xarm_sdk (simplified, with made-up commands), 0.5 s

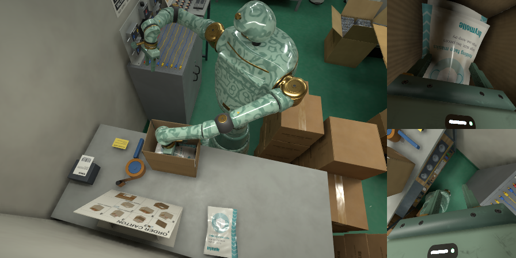R 377 -403 355, 26 0 -96, 0 -100 0, 50. L 529 10 108, -11 12 -99, 75 66 -1, 91. Base. Camera 696 420 1148, -29 -39 -87, -79 62 -2
right.set_servo_cartesian([377.4, -403.3, 354.7, -180.0, -15.3, -0.1])
right.set_gripper_position(386)
left.set_servo_cartesian([529.0, 10.3, 107.9, -179.6, -9.3, 131.6])
left.set_gripper_position(706)
base.move(0.0, 0.0, 0.0)

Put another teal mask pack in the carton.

right.set_servo_cartesian([377.4, -403.0, 354.8, -180.0, -15.3, -0.1])
left.set_servo_cartesian([527.6, 10.4, 199.8, -179.7, -9.2, 131.6])
left.set_gripper_position(806)
